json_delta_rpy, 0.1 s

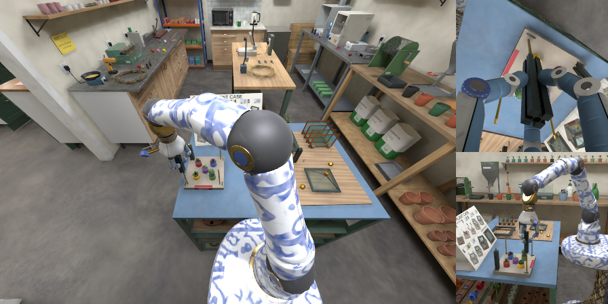R 399 351 1109, 7 1 -100, 100 -1 7, 17, tips 0 -14 146, 15 8 146, -16 9 146. Base. Head 0 49. Camera 18 151 1605, 66 0 -75, 0 -100 0

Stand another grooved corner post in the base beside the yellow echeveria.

{"arm": {"position": {"x": 0.1, "y": 0.2, "z": -7.6}, "grip": 0.01}}
